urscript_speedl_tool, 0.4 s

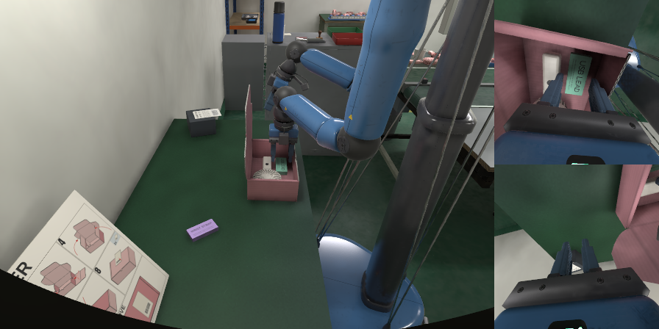R 81 488 1128, -40 92 5, -12 0 -99, 22. L 119 599 927, 0 100 0, 100 0 -6, 49. Base. Camera 648, 0 56 83, 100 1 0

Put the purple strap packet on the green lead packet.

speedl(in_tool([0.000, 0.000, 0.000, 0.00, 0.00, 0.00]), a=5) # right
rq_move(194) # right
speedl(in_tool([-0.109, -0.003, -0.170, 0.00, -0.01, 0.09]), a=5) # left
rq_move(113) # left
set_base([0.000, 0.000, 0.000])
